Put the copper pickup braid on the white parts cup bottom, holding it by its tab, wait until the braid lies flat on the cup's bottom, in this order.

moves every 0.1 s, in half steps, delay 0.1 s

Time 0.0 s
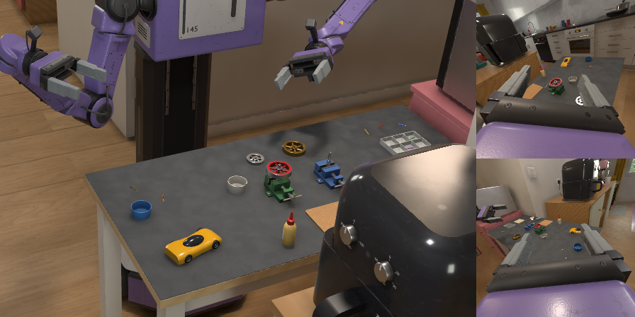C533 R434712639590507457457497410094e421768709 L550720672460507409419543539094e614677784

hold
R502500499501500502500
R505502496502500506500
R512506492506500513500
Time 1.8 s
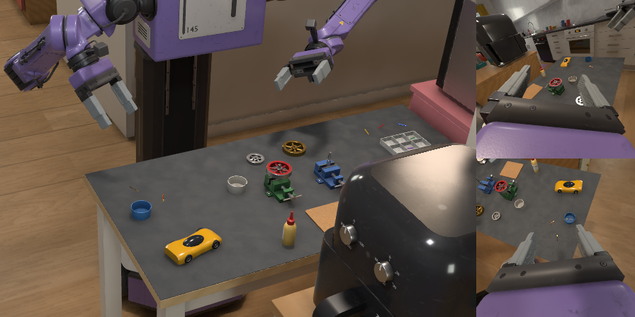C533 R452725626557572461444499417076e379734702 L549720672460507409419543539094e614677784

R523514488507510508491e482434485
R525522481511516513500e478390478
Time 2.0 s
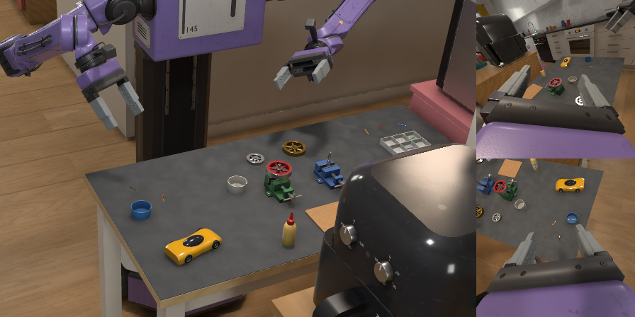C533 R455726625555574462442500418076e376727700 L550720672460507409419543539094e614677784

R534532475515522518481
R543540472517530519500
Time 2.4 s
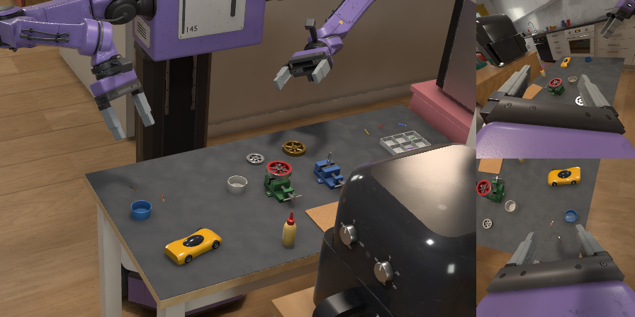C533 R460731621541583462432500426071e375703694 L549720672460507409419543539094e614677784

R544548474510540511492e562426440
R538548476509542507500e559454445
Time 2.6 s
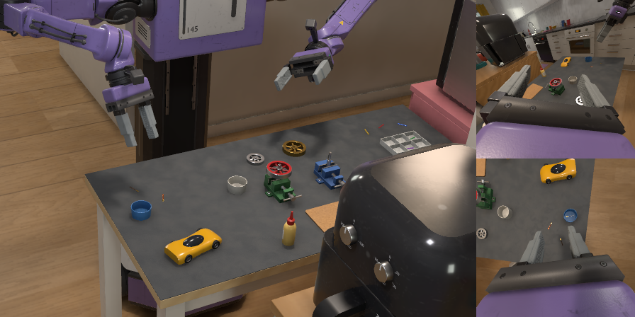C533 R465736618532587462424500435048e379691689 L550721672460507409419543539094e614677784

R534550477506542506490e560474447
R531550481503544503500e556480455
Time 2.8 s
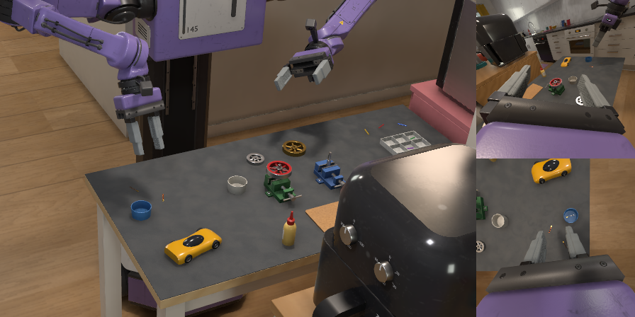C533 R468740616524589461416499446040e385686684 L550720672460507409419543539094e614677784

R528550484501544502500
R523548486499544498500
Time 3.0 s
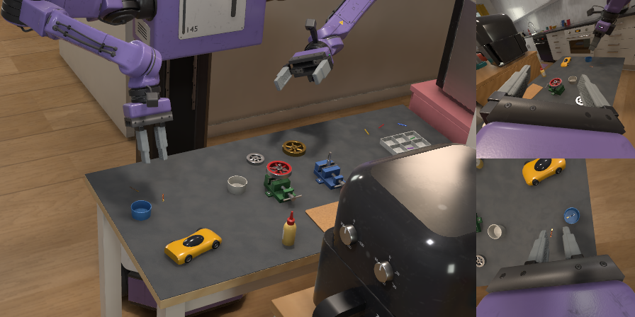C533 R471745614517590460410499457030e390684679 L550720672460507409419543539094e614677784

R517548488497542497500
R514550491497538497500
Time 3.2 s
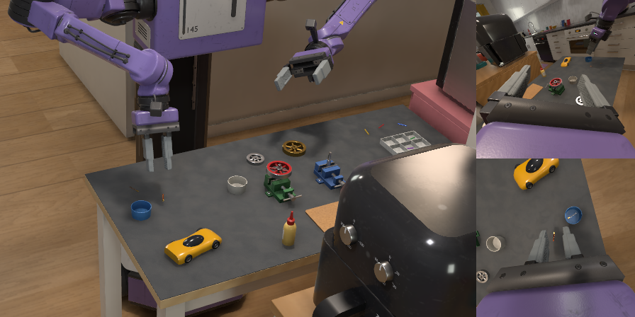C533 R474750613511590458404499471030e395682676 L550720672460507409419543539094e614677784

R511550494497530497500
R507544495497518499500
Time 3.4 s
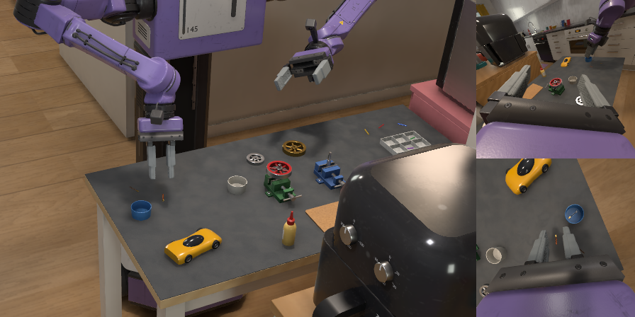C533 R475754612507590456401499483030e399682673 L550720672460507409419543539094e614677784

R504536499
R500522500
